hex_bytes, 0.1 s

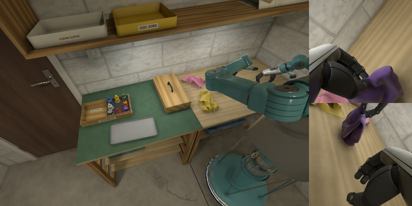R 748 706 787, 0 100 0, -82 0 57, 30, tips 15 24 124, 21 69 125, 4 69 125. L 517 674 823, 0 100 -1, -3 -1 -100, 0, tips 16 -44 122, 22 -57 124, 4 -56 123. Base. Camera 1609, -4 75 66, 100 6 0

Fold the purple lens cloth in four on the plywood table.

800800800800800800AEE80080080080080080080080080080281F8487FB7F47F6FFF800800800800800800800800800800800800
